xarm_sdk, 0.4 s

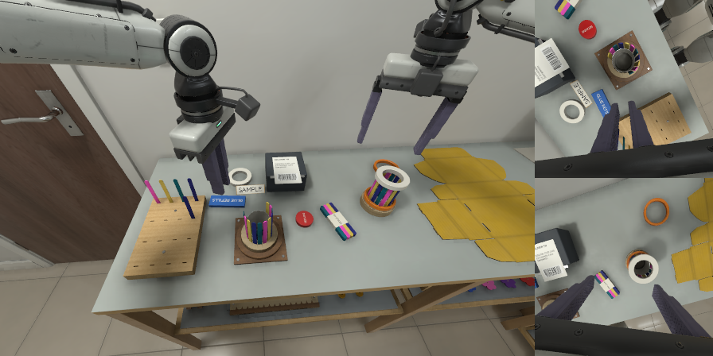R 501 -319 1047, 0 0 -100, -45 -89 0, 108. L 464 60 991, 0 -1 -100, -92 39 0, 18. Base. Camera 150 -8 1321, 69 -7 -72, -11 -99 0
right.set_servo_cartesian([500.8, -319.3, 1047.1, 179.9, 0.1, -26.9])
right.set_gripper_position(714)
left.set_servo_cartesian([463.9, 59.6, 990.7, -180.0, -0.5, -112.8])
left.set_gripper_position(119)
base.move(0.0, 0.0, 0.0)

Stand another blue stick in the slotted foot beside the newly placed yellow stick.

right.set_servo_cartesian([500.7, -319.5, 1047.0, 179.8, 0.1, -26.9])
left.set_servo_cartesian([481.0, 155.9, 978.7, -180.1, 0.2, -92.3])
base.move(-0.2, 0.0, 0.0)
